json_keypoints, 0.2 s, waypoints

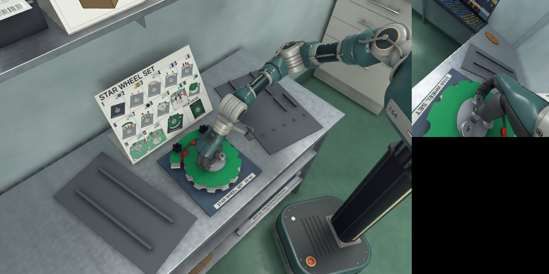R 572 -159 876, -1 2 -100, 89 46 0, 18, tips 15 31 124, 24 65 125, 6 63 124, -10 43 56, -22 41 51. Base. Camera 719 400 1812, -14 -58 -80, -98 22 1
{"arm": {"points": [572.4, -161.8, 996.4, 554.6, -167.8, 876.3, 588.5, -150.4, 876.5], "thumb": [14.7, 31.1, 123.8], "index": [23.8, 65.1, 124.8], "middle": [5.8, 63.5, 124.5], "ring": [-9.9, 42.9, 56.2], "little": [-21.7, 41.5, 51.1]}, "base": [0.0, 0.0, 0.000]}

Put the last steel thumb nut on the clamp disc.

{"arm": {"points": [573.4, -162.6, 992.1, 561.2, -164.9, 872.1, 581.8, -154.3, 872.1], "thumb": [16.7, 45.7, 119.5], "index": [22.9, 56.9, 122.9], "middle": [6.4, 57.5, 122.6], "ring": [-10.0, 43.2, 56.0], "little": [-21.0, 40.6, 51.7]}}
